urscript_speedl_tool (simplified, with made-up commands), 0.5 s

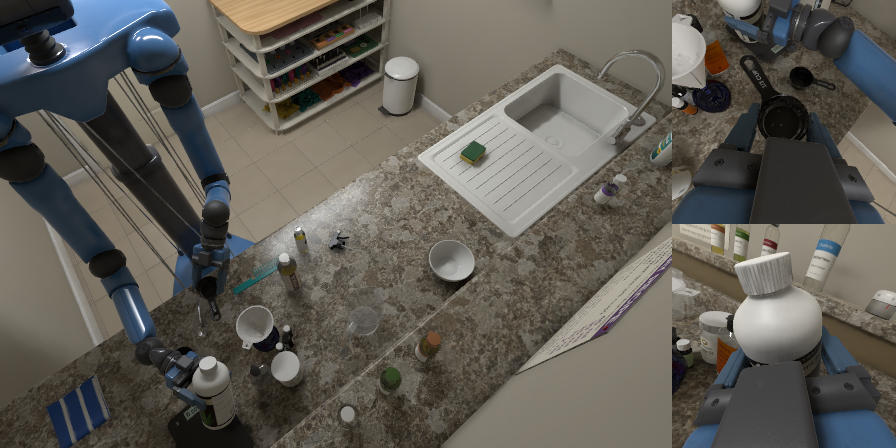R -363 1048 137, 90 -2 -44, -40 -48 -78, 89. L -423 1028 414, -19 64 -74, -97 0 24, 67. Base. Camera 1215, -4 86 52, 100 4 0

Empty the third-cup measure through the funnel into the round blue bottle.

right: speedl(in_tool([0.000, 0.000, 0.000, 0.00, 0.00, 0.00]), a=5)
right: rq_move(30)
left: speedl(in_tool([-0.150, -0.026, 0.179, 0.06, -0.01, -0.06]), a=5)
left: rq_move(77)
set_base([0.000, 0.000, 0.000])
